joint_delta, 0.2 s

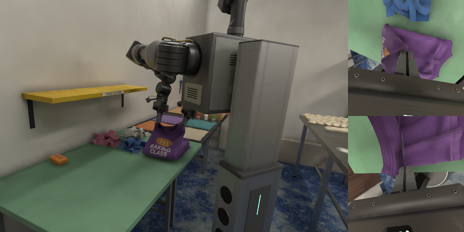R joints 87 11 -111 119 -43 -10 -25, 337 40 148, -16 46 -87, 54 -70 -47, 3. L joints 96 5 -120 91 -76 20 31, 457 134 149, -27 23 -94, 58 -74 -35, 2. Torso joints 776. Base. Camera -590 585 467, 86 -45 -23, -45 -89 6

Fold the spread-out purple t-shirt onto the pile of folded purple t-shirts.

R497473503497496500501503 L497541511561503478544502 B511500479
